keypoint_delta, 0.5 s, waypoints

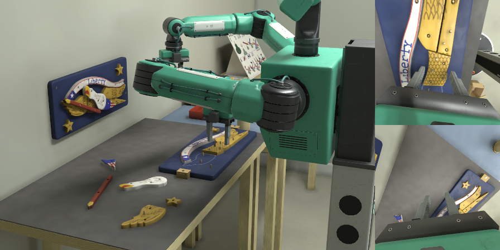R -54 485 2092, 0 100 -1, 95 0 32, 36. L 111 658 1871, 0 100 0, 83 0 -55, 61. Base. Camera 715, 0 31 95, 100 0 0

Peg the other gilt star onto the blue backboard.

R500500499500499500500499500 L462460396494500491507500508 B500500500
